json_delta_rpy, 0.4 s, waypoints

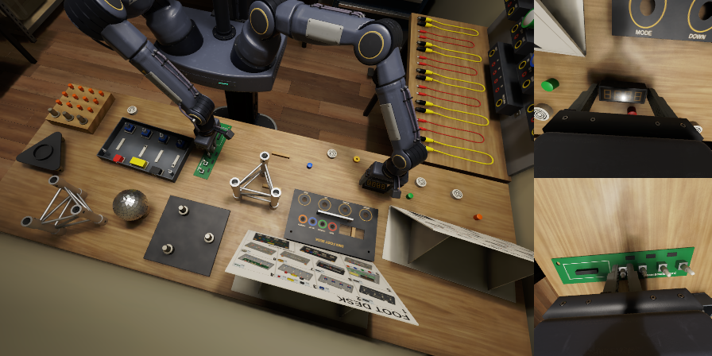R 379 70 17, 0 -1 -100, 100 -6 0, 14. L 369 687 21, 0 0 -100, -2 -100 0, 90. Base. Camera 806 370 858, -39 -7 -92, -26 97 3

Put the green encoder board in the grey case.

{"right": {"position": {"x": 0.3, "y": -0.5, "z": 3.3}, "rotation": {"roll": 0.0, "pitch": 0.0, "yaw": -0.2}, "grip": 0.00}, "left": {"position": {"x": -0.2, "y": -1.1, "z": 3.1}, "rotation": {"roll": -0.1, "pitch": 0.1, "yaw": 0.0}, "grip": 0.63}, "base": {"forward": 0.1, "left": -0.2, "turn_left": 0.0}}
